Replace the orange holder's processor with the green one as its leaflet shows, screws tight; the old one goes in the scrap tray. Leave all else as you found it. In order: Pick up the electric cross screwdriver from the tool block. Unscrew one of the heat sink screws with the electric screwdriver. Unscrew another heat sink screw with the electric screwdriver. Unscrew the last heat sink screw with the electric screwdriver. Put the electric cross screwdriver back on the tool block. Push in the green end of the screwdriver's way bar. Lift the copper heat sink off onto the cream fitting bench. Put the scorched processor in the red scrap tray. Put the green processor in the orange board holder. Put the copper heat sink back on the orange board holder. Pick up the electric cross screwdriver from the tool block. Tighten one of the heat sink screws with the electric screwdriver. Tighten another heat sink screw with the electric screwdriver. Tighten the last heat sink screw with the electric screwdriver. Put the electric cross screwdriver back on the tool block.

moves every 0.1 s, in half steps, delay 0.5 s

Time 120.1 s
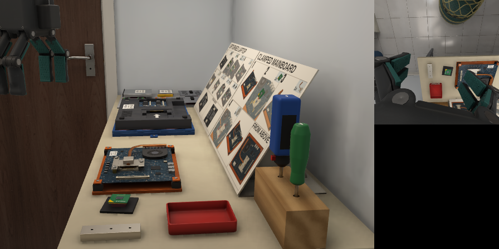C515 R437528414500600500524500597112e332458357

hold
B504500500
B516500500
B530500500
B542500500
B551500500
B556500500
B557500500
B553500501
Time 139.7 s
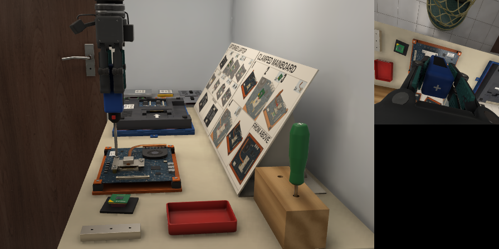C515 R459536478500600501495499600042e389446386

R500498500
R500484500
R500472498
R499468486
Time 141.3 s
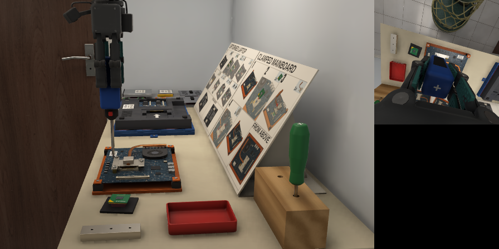C515 R460530462499600501495499600042e384447374

R500522502502494500500
R500518500502496500500
R500516500
R500514500
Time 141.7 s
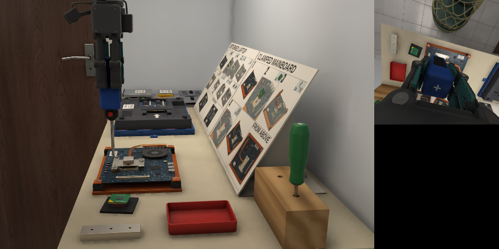C515 R460531462499600500495500600042e384447373

R500514500
R500516502
hold
hold
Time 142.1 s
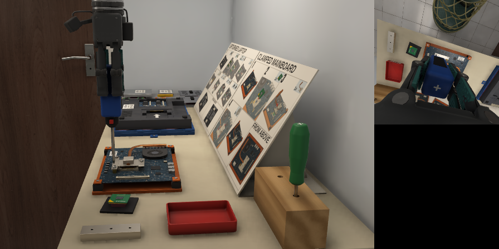C515 R460536463499600502491498600042e386448373

hold
hold
hold
hold
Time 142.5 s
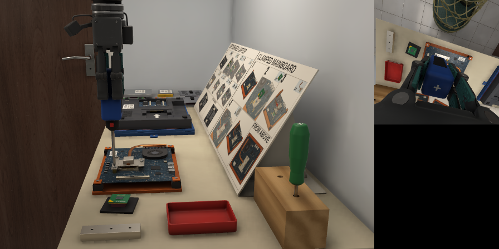C515 R460536463499600501491499600042e386448373

hold
R500518500
hold
hold
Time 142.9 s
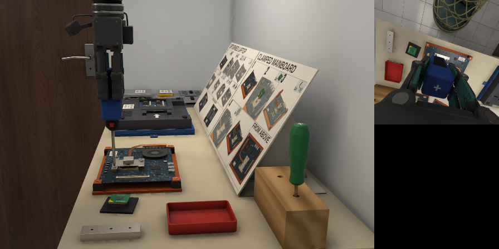C515 R460536463499600501491499600042e386448373

hold
hold
hold
hold
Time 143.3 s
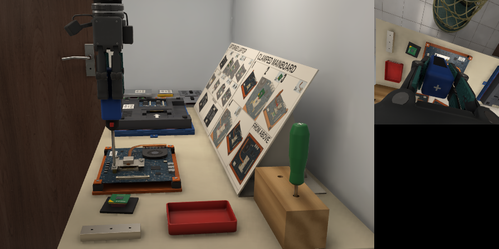C515 R460536463499600501491499600042e386448373

hold
hold
hold
hold
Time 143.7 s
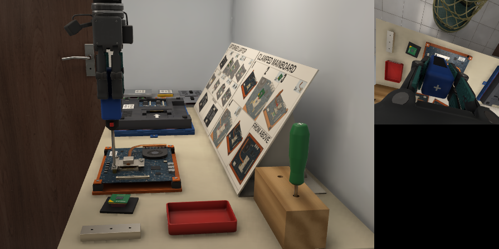C515 R460536463499600501491499600042e386448373

R500518500
hold
hold
hold
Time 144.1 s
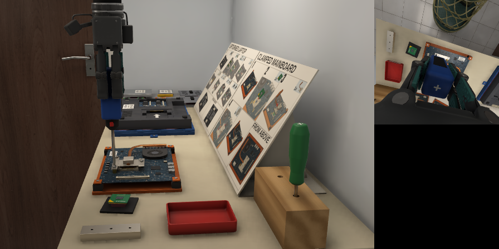C515 R460536463499600501491499600042e386448373

hold
hold
hold
hold
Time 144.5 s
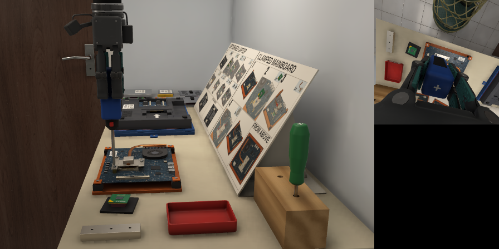C515 R460536462499600501491498600042e386448373

hold
hold
R500516500
R502512500
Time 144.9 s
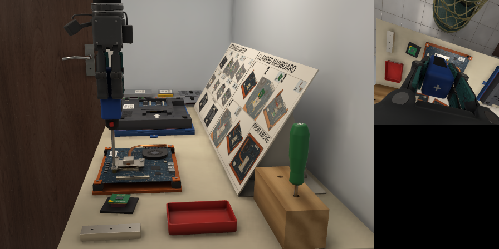C515 R460536462499600501491499600042e386448373

R502506500e508508492
R500498500e506506492
R500490500e500502496
R498482502e496498500
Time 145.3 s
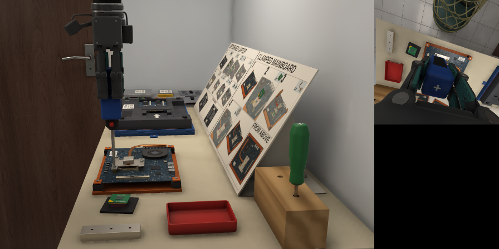C515 R460536462499600501491499600042e386448373

R498476502e494496502
Re496498502
R500494500
hold
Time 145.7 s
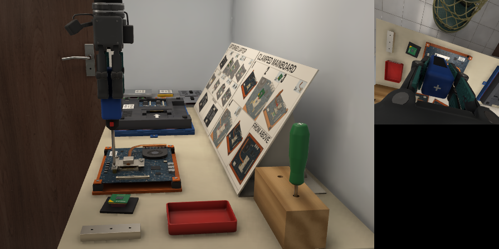C515 R460536462499600502491498600042e386449372

hold
R500482502
R502464500
R510446497
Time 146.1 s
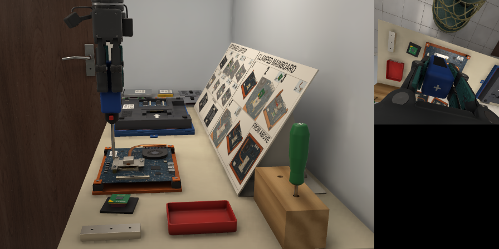C515 R460533463499600502491498600042e385449372

R525438489
R555454477500502502500e520508501
R582478466e542520500
R598496461500502500500e550526502
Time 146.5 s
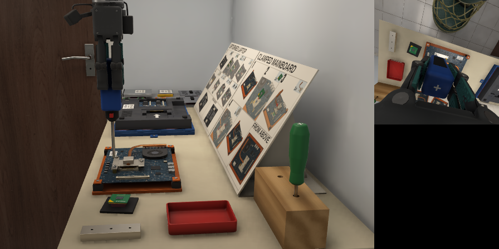C515 R461529462499600502491498600042e384448372

R598500461e552526507
R596498461e552526509
R598498459e552528511
R598500459500502498500e553530513
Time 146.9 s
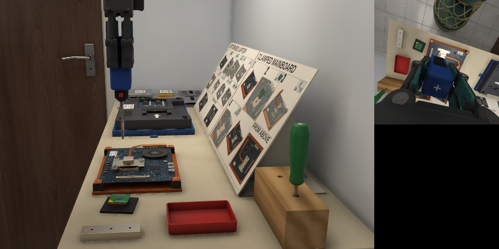C515 R472519458498600502492498600042e388449373

R598500459e555532517
R598500461498502498500e557534521
R598500461e557538523
R598500461e559540527
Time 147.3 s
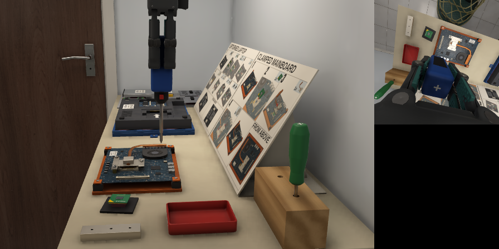C515 R493519449498600502492498600042e400456375

R598498459500502498500e561544531
R598498461e562548537
R594500463e562552541
R580510468e554548535
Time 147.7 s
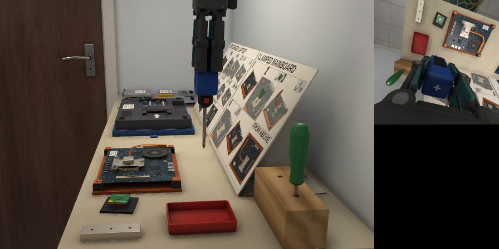C515 R515519440498600502494498600042e412464379

R559518477
R533526488
R512528497498502498500
R502516500
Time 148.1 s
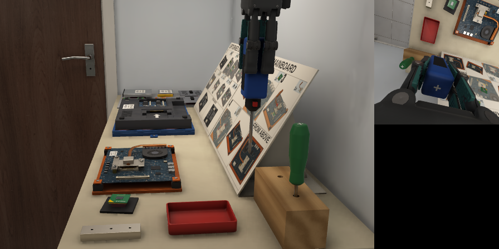C515 R536519431497600502495498600042e426475387

hold
hold
hold
hold
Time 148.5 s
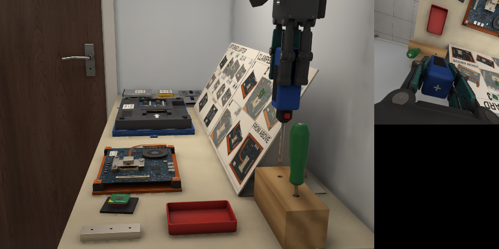C515 R545525428498600502495498600042e432481390

hold
R500496502
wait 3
R498502500500504500500
R496508500498508500500
R496512500498508500500
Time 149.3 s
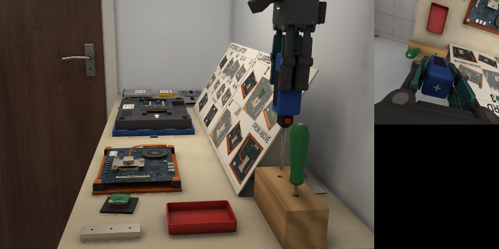C515 R545526428499600501496498600042e432481390

R496512500
R498516500500502500500
R500516500
R500518500
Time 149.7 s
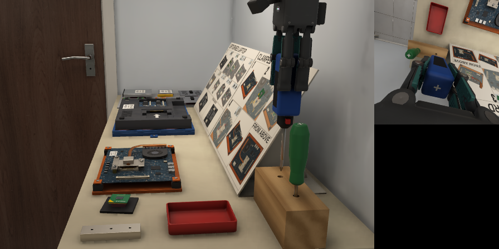C515 R545527428499600501499499600042e432480390

R498520500
R498530500e503510486
R498540500
R500542500
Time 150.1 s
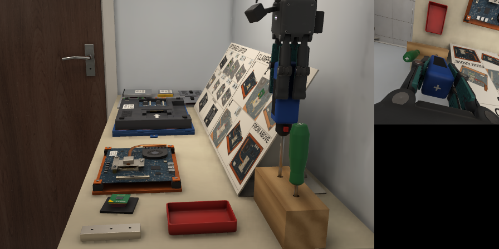C515 R545531428499600501501499600042e432481389

R500534500
R498524500
R498516500
R498506500
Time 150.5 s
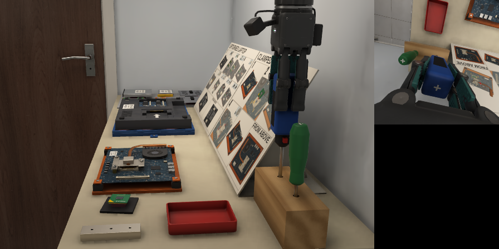C515 R544538428499600501501499600042e432482386

hold
hold
R498498500498500500522
hold
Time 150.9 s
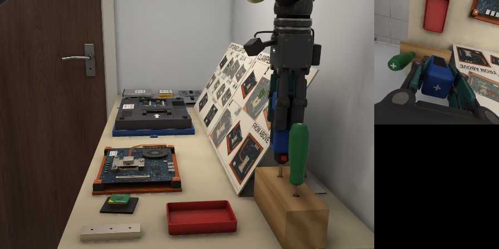C515 R545544428499600501501499600042e433483385

R500498500
hold
hold
hold
hold
